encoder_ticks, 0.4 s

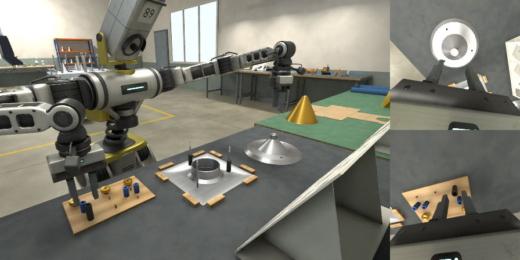R joints 96 90 -97 140 -91 89 -114, 268 -310 897, 0 0 -100, -28 -96 0, 32. L joints 107 49 -95 68 -82 102 -126, 523 362 1023, 0 0 -100, 58 -82 0, 53. Torso joints 356. Base. Camera 747 -508 1224, -55 76 -34, 81 58 -1
3138,3072,947,3646,1018,3066,756,32,3270,2609,965,2821,1111,3204,615,53,356,0,0,2048

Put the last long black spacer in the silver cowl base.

3100,3067,922,3643,969,3026,760,32,3271,2609,965,2822,1111,3204,615,53,356,0,0,2048
